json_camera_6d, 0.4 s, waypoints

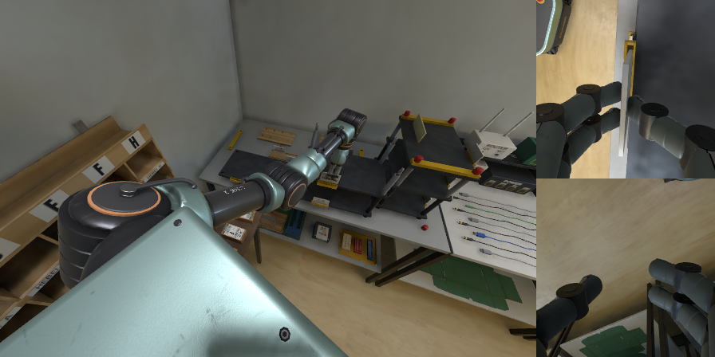R 344 573 472, 17 65 74, -61 -52 60, 36, tips 0 -27 145, 12 26 147, -12 26 147. L 254 -14 753, -2 69 73, 31 -69 66, 0, tips 0 8 145, 12 -8 146, -12 -8 146. Base. Head 40 50. Camera 1613, 0 -64 -77
{"right": {"position": [0.344, 0.573, 0.472], "rotation": [-0.775, 0.554, -0.303, -0.608, -0.522, 0.599], "gripper": 0.036, "thumb": [0.000, -0.027, 0.145], "index": [0.012, 0.026, 0.147], "middle": [-0.012, 0.026, 0.147]}, "left": {"position": [0.254, -0.014, 0.753], "rotation": [-0.951, -0.236, 0.202, 0.310, -0.688, 0.656], "gripper": 0.000, "thumb": [0.000, 0.008, 0.145], "index": [0.012, -0.008, 0.146], "middle": [-0.012, -0.008, 0.146]}, "base": [0.000, 0.000, 0.000], "head": [0.698, 0.874]}

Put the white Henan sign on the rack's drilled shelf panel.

{"right": {"position": [0.344, 0.573, 0.472], "rotation": [-0.775, 0.554, -0.304, -0.608, -0.521, 0.599], "gripper": 0.036, "thumb": [0.000, -0.027, 0.145], "index": [0.012, 0.026, 0.147], "middle": [-0.012, 0.026, 0.147]}, "left": {"position": [0.253, -0.013, 0.755], "rotation": [-0.950, -0.176, 0.257, 0.307, -0.678, 0.668], "gripper": 0.000, "thumb": [0.000, -0.007, 0.138], "index": [0.012, 0.005, 0.140], "middle": [-0.012, 0.005, 0.140]}, "base": [0.000, 0.000, 0.000], "head": [0.697, 0.874]}
